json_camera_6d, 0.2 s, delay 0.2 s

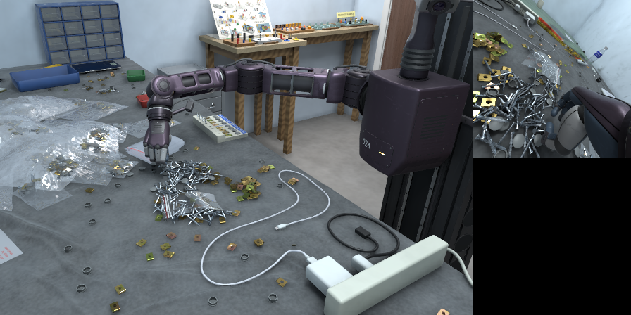R -188 19 1023, 0 89 46, 1 46 -89, 5, tips 14 26 90, 15 52 91, 5 37 62, -8 34 55, -18 33 50. Base. Camera 512, 1 -89 -45
{"arm": {"position": [-0.188, 0.019, 1.023], "rotation": [1.000, -0.005, 0.007, 0.009, 0.456, -0.890], "gripper": 0.005, "thumb": [0.014, 0.026, 0.090], "index": [0.015, 0.052, 0.091], "middle": [0.005, 0.037, 0.062], "ring": [-0.008, 0.034, 0.055], "little": [-0.018, 0.033, 0.050]}, "base": [0.000, 0.000, 0.000]}

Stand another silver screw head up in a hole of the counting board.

{"arm": {"position": [-0.188, 0.035, 1.030], "rotation": [1.000, -0.004, 0.007, 0.008, 0.458, -0.889], "gripper": 0.005, "thumb": [0.014, 0.026, 0.090], "index": [0.015, 0.052, 0.091], "middle": [0.005, 0.037, 0.062], "ring": [-0.008, 0.034, 0.055], "little": [-0.017, 0.033, 0.050]}, "base": [0.000, 0.000, 0.000]}
